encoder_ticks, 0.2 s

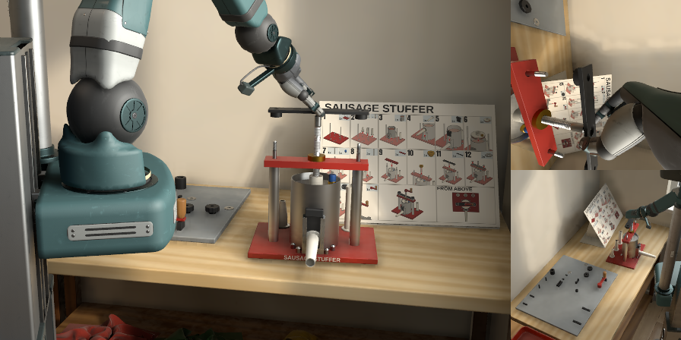R joints -41 8 130 -12 -57, 469 329 1150, 68 -7 -73, 12 99 2, 15, tips 15 26 124, 15 67 125, 7 45 63. Torso joints 730. Base. Camera 63 -1047 1391, 19 95 -25, 98 -20 1
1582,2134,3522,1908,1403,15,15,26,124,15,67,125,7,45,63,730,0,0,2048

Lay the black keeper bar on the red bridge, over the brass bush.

1582,2137,3522,1907,1401,0,18,50,116,19,44,117,7,44,63,730,0,0,2048
